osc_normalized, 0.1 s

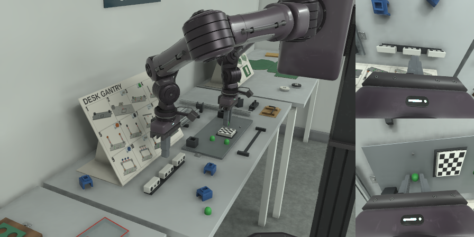R 362 -160 808, 1 0 -100, -1 100 0, 25. L 397 327 872, 1 -1 -100, -1 100 -1, 0. Base. Camera -75 1174 1399, 42 -82 -39, -89 -46 2

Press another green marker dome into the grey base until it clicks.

[-0.005, -0.001, 0.029, 0.000, 0.000, 0.000, 0.55, 0.000, 0.000, 0.000, 0.000, 0.000, 0.000, 1.00, 0.000, 0.000, 0.000]
